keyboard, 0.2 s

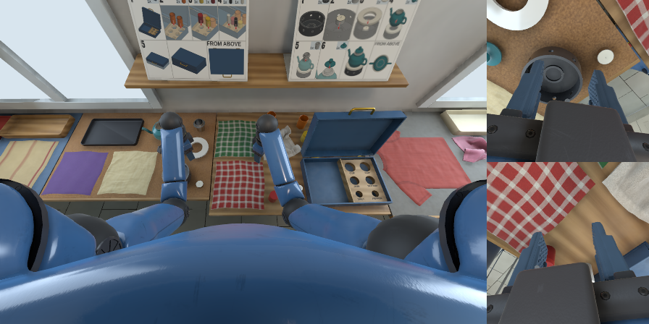R 84 721 403, 0 100 0, 59 0 81, 55. L -262 725 418, 0 100 0, 58 0 -82, 55. Base. Head 0 63. Camera 908, 0 89 45, 100 0 0

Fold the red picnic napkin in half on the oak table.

R> d2 w5 q7 x5 L> d23 r2 w3 e7 x5
